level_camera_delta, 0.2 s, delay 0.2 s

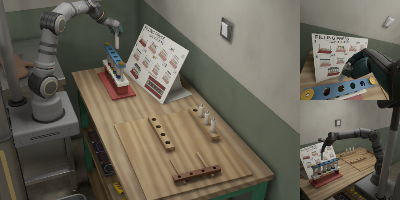R -173 792 1880, 10 91 40, 97 0 -26, 13, tips 13 26 105, 18 52 106, 3 51 105. Base. Camera 1085, 0 54 84, 100 0 0

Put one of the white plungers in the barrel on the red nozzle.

R458514536501498500487t502512497i500492497m500496499 B500500500
